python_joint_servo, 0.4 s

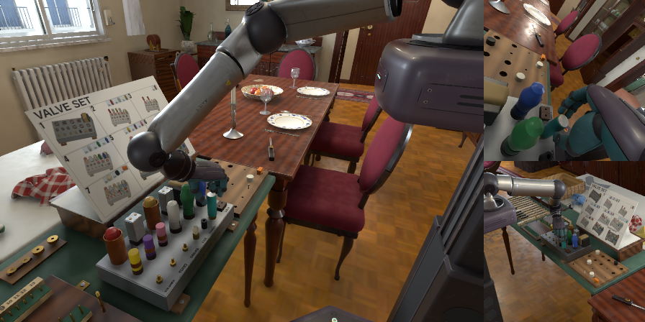R joints 11 106 58 68 83 -102 -3, 475 48 136, -7 -16 -98, -39 -90 18, 30, tips 14 25 124, 24 70 125, 6 70 125, -10 41 61, -21 39 56. Torso joints 967. Base. Camera 183 541 558, 34 -81 -49, -92 -40 2
arm.servo_j([0.194, 1.856, 1.009, 1.184, 1.444, -1.775, -0.052])
arm.gripper.move(0.030)
arm.move_thumb(0.014, 0.025, 0.124)
arm.move_index(0.024, 0.070, 0.125)
arm.move_middle(0.006, 0.070, 0.125)
arm.move_ring(-0.010, 0.041, 0.061)
arm.move_little(-0.021, 0.039, 0.056)
torso.move(0.967)
base.move(0.000, 0.000, 0.000)

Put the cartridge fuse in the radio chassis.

arm.servo_j([0.188, 1.804, 0.976, 1.217, 1.501, -1.761, -0.041])
arm.gripper.move(0.029)
arm.move_index(0.023, 0.069, 0.125)
arm.move_middle(0.006, 0.069, 0.125)
arm.move_ring(-0.010, 0.041, 0.063)
arm.move_little(-0.021, 0.039, 0.059)
torso.move(0.968)
